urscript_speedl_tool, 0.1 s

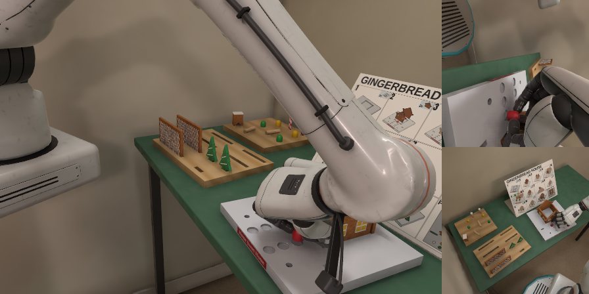R 152 365 509, 39 77 50, -78 -1 62, 4, tips 24 47 154, 26 82 157, 9 62 99, -14 58 88, -30 57 79. Base. Camera 1181, 1 37 93, 100 -3 0

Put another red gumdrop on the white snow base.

speedl(in_tool([0.011, -0.001, 0.018, 0.00, 0.00, 0.00]), a=5)
rq_move(254)
set_thumb([0.000, 0.000, 0.000])
set_index([0.000, 0.000, 0.000])
set_middle([0.000, 0.000, 0.000])
set_ring([0.000, 0.000, 0.000])
set_little([0.000, 0.000, 0.000])
set_base([0.000, 0.000, 0.00])
